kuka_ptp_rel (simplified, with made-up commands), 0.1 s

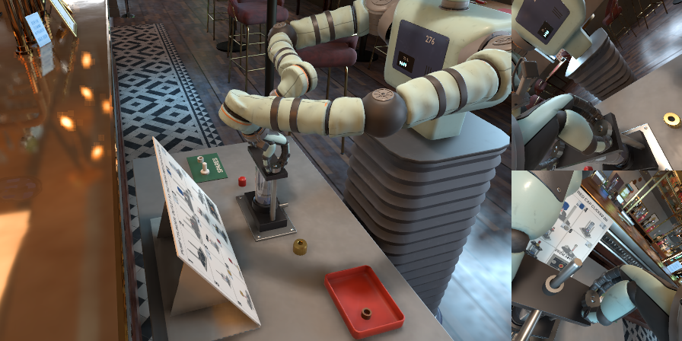R joints 71 34 -73 105 79 -118 142, 481 -64 210, 0 0 -100, 94 -35 0, 24, tips 12 20 104, 20 57 105, 6 56 105. L joints 77 20 -67 47 156 -128 -71, 480 59 210, 0 0 -100, 93 37 0, 23, tips 13 -20 104, 20 -56 106, 5 -56 105. Torso joints 352. Base. Camera 783 818 750, -26 -78 -56, -95 31 1

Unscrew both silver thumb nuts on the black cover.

R: PTP_REL {A1 -1.57, A2 2.57, A3 1.29, A4 2.24, A5 -4.98, A6 7.74, A7 -12.40}
R: GRIP(7.4)
L: PTP_REL {A1 -2.38, A2 3.26, A3 2.74, A4 5.84, A5 -4.64, A6 7.06, A7 5.62}
L: GRIP(7.8)
L: SET_thumb({thumb_x -0.1, thumb_y 1.2, thumb_z 0.7})
SET_torso({t1 -1.2})
